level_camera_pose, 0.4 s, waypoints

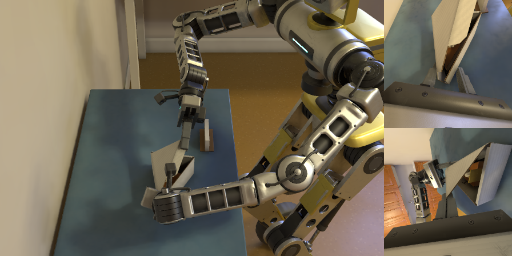R -16 951 1087, -11 46 -88, -13 87 47, 1. L -69 1046 985, -11 66 74, 94 31 -14, 42. Base. Camera 1835, 0 63 77, 100 0 0
R496738522489546412487587547001 L483761496489566574594531486042 B500500500

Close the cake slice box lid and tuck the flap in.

R496738522489544411493589545000
